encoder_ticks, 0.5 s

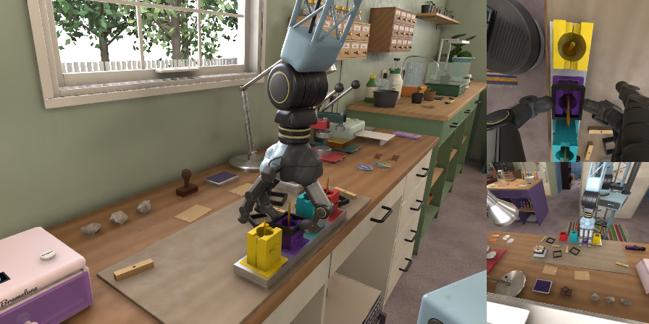R joints -17 28 -5 127 5 24 -19, 565 108 71, 1 -1 -100, 89 46 1, 48, tips 0 -38 159, 30 95 177, 0 34 161, -30 95 176. Torso joints 472. Camera 32 463 415, 86 -40 -32, -42 -91 1
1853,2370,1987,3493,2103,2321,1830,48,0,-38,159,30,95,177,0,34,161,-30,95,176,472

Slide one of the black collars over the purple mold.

1858,2394,1992,3494,2106,2295,1827,33,0,-33,159,30,95,177,0,27,159,-30,96,175,472
